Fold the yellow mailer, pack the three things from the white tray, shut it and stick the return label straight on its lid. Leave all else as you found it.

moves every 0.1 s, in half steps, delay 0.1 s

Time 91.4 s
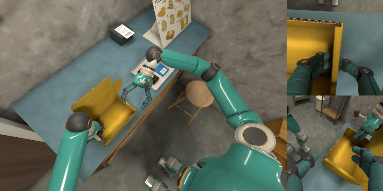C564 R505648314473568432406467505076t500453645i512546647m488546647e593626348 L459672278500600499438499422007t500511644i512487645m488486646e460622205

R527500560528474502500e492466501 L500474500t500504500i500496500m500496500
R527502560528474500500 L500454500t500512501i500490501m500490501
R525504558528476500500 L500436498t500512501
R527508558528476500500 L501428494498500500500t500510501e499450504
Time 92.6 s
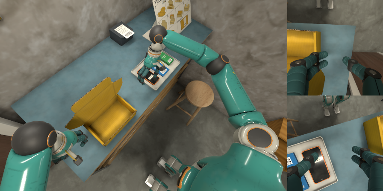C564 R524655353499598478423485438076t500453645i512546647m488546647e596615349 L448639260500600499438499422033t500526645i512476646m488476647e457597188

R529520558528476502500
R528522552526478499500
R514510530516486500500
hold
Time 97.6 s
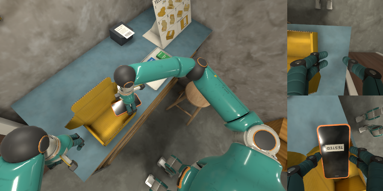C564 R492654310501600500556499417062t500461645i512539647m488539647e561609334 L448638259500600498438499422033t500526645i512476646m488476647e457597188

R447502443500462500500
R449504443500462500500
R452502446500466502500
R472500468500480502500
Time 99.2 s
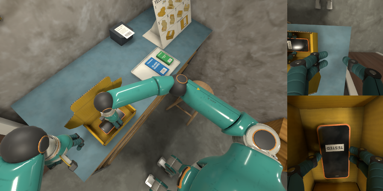C564 R477675298501600500577499436062t500460645i512540647m488540647e548619322 L448638259500600498438499422033t500526645i512476646m488476647e457597188

Rt500498500i500502500m500502500
Rt500497500i500503500m500504500
Rt500496500i500504500m500505500
Rt500495500i500505500
Ri500505500m500506500
Rt500494500i500506500m500507500
Ri500506500m500507500
Rt500494500i500507500m500508500
Rt500493500
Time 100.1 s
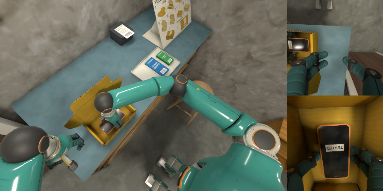C564 R477675298501600500577500436069t500457646i512544647m488543647e548619322 L448638259500600498438499422033t500526645i512476646m488476647e457597188

Rm500508500
Rt500493499i500506499
Rm500508499
R502502500t500494499
R502496498i500505500
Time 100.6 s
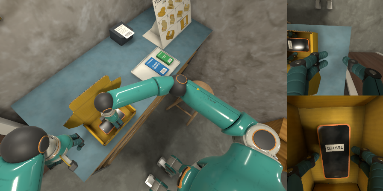C564 R477675298501600500577499436074t500454645i512545646m488545646e548620322 L448638259500600498438499422033t500526645i512476646m488476647e457597188

R502478500
R500456500
R498434500t500501500i500499500m500499500
R502426500t500504500i500496500m500497500
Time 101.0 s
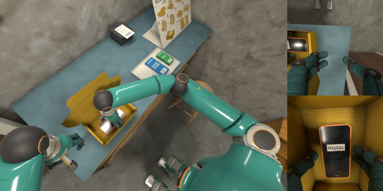C564 R477667298501600500577500436078t500453645i512548647m488548646e547615322 L448638259500600498438499422033t500526645i512476646m488476647e457597188

R513426506t500502500i500498500m500498500
R526436515500504500500t500497500i500501500m500502500e522460521
R544458534500516500500t500494500i500505500m500505500
R560484552500528498500t500494500
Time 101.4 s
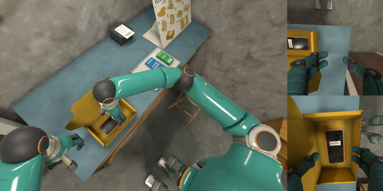C564 R483653302500600501574500432078t500452645i512547647m488548647e552608327 L448638259500600499438499422033t500526645i512476646m488476647e457597188

R567496563500536498500
R565498563500536498500
R565500561498536498500
R565500561498538500500
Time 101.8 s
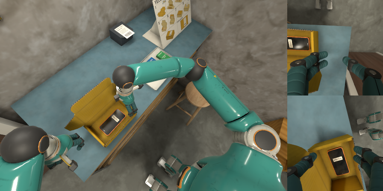C564 R498653315501600500553500415084t500449645i512550647m488550646e567609338 L448638259500600499438499422033t500526645i512476646m488476647e457597188

R564500565500538500500
R564500565500536498500e574494534
R562502566500536498500e571490527
R556504568500536498500
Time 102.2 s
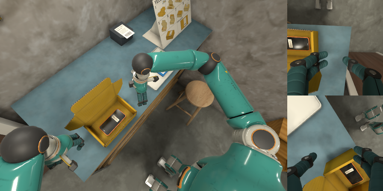C564 R512653329501600500526500404084t500449645i512550647m488550646e583608346 L448638259500600498438499422033t500526645i512476646m488476647e457597188

R551506571500536500500
R549510575500536500500
R547508577500536500500
R544510578500536498500
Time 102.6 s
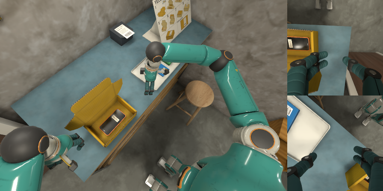C564 R523654345501600500499500400084t500449645i512550647m488550646e596608349 L448638259500600498438499422033t500526645i512476646m488476647e457597188

R544510578500536498500
R545510576500536500500
R547510577500538500500e540494503
R546510578500538500500e538494501
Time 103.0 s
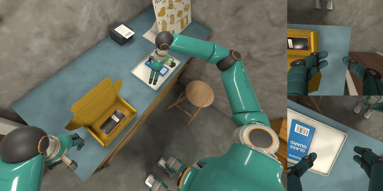C564 R533657362501600499471499404084t500449645i512550647m488550646e605608350 L448638259500600499438499422033t500526645i512476646m488476647e457597188

R547510577500536500500e532498500
R545508576502536500500e526498499
R545512576502536500500e518498500
R541510572500534500500
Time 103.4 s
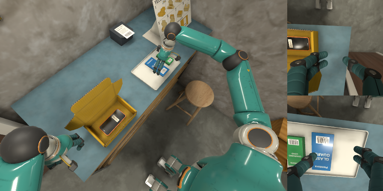C564 R543659379501600499446499416084t500449645i512550647m488550646e611607350 L448638259500600498438499422033t500526645i512476646m488476647e457597188

R526506546500522500500
hold
hold
hold
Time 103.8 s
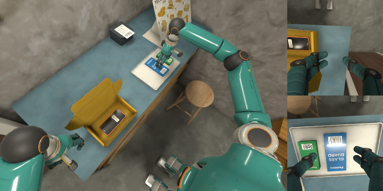C564 R547660385500600499438499421084t500449645i512550647m488550646e612608350 L448638259500600498438499422033t500526645i512476646m488476647e457597188

R500500500
hold
R493512507t500501500i500499500m500499500
R478534517
R469550522
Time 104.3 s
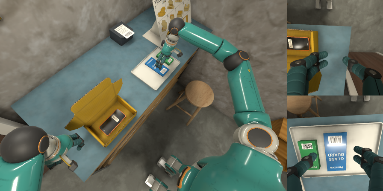C564 R546661386500600499438499421084t500449645i512550647m488550646e609610350 L448638259500600498438499422033t500526645i512476646m488476647e457597188

R475552519i500499500m500499500
R487546510
R496542503
R500530502t500504500i500495500m500495500
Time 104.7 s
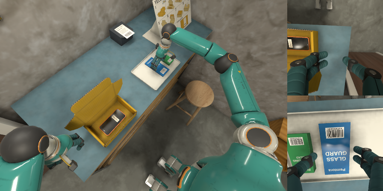C564 R541672389501600498438499421083t500450645i512549647m488549646e604615350 L448638259500600498438499422033t500526645i512476646m488476647e457597188

R500516502
R500506500t500504500i500495500m500495500
Rt500503500i500495500m500495500
Rt500504500i500495500m500495500
